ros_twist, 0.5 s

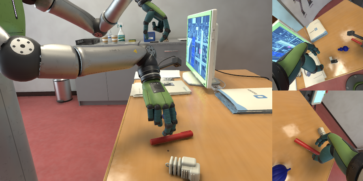R 599 -8 50, 0 1 -100, 49 -87 -1, 37, tips 15 21 124, 24 73 125, 6 73 125, -10 41 66, -22 39 60. L 540 284 286, -15 -16 -98, -96 -20 18, 45, tips 15 -17 124, 24 -77 125, 6 -77 125, -10 -40 66, -21 -39 59. Camera 639 -523 333, -21 93 -31, 98 21 -5

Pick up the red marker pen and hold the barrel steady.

right_twist: {linear: {x: 0.008, y: -0.002, z: -0.057}, angular: {x: 0.00, y: 0.00, z: 0.00}}
right_gripper: {position: 0.038}
right_thumb: {thumb_x: 0.000, thumb_y: 0.000, thumb_z: 0.000}
right_index: {index_x: 0.000, index_y: 0.000, index_z: 0.000}
right_middle: {middle_x: 0.000, middle_y: 0.000, middle_z: 0.000}
right_ring: {ring_x: 0.000, ring_y: 0.000, ring_z: 0.000}
right_little: {little_x: 0.000, little_y: 0.000, little_z: 0.000}
left_twist: {linear: {x: 0.000, y: 0.000, z: 0.000}, angular: {x: 0.00, y: 0.00, z: 0.00}}
left_gripper: {position: 0.045}
left_thumb: {thumb_x: 0.000, thumb_y: 0.000, thumb_z: 0.000}
left_index: {index_x: 0.000, index_y: 0.000, index_z: 0.000}
left_middle: {middle_x: 0.000, middle_y: 0.000, middle_z: 0.000}
left_ring: {ring_x: 0.000, ring_y: 0.000, ring_z: 0.000}
left_little: {little_x: 0.000, little_y: 0.000, little_z: 0.000}
